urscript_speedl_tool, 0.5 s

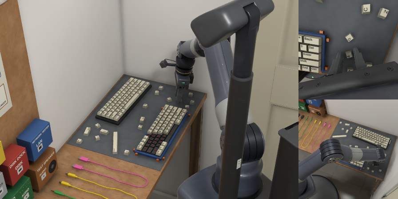R 102 1222 1674, -14 99 0, -4 0 100, 28. Base. Camera 1252, -1 59 80, 100 2 0

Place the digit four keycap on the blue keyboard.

speedl(in_tool([-0.002, -0.001, 0.021, 0.00, 0.00, 0.00]), a=5)
rq_move(230)
set_base([0.000, 0.000, 0.000])
